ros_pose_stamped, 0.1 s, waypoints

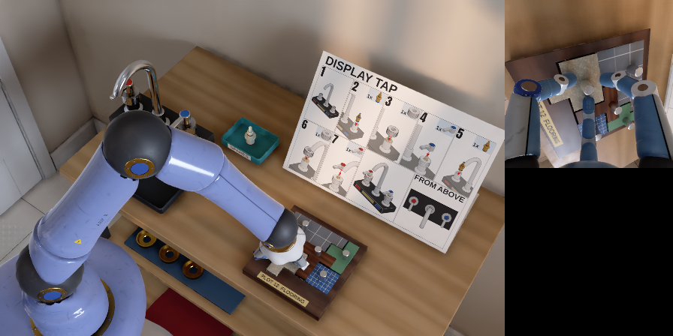R 411 -271 41, 36 10 -93, 69 -70 19, 35, tips 0 -27 146, 21 12 147, -22 12 146. Base. Camera -199 -572 1212, 51 32 -79, 53 -85 0
pose: {position: {x: 0.4112, y: -0.2708, z: 0.0407}, orientation: {x: 0.902, y: 0.389, z: 0.187, w: 0.026}}
gripper: {position: 0.0347}
thumb: {thumb_x: 0.0000, thumb_y: -0.0265, thumb_z: 0.1457}
index: {index_x: 0.0215, index_y: 0.0122, index_z: 0.1465}
middle: {middle_x: -0.0217, middle_y: 0.0121, middle_z: 0.1465}
base: {forward: 0.0000, left: 0.0000, turn_left: 0.000}

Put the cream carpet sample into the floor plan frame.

pose: {position: {x: 0.4107, y: -0.2700, z: 0.0524}, orientation: {x: 0.902, y: 0.389, z: 0.187, w: 0.027}}
gripper: {position: 0.0392}
thumb: {thumb_x: 0.0000, thumb_y: -0.0315, thumb_z: 0.1487}
index: {index_x: 0.0221, index_y: 0.0127, index_z: 0.1465}
middle: {middle_x: -0.0221, middle_y: 0.0128, middle_z: 0.1464}
base: {forward: -0.0004, left: 0.0002, turn_left: 0.000}
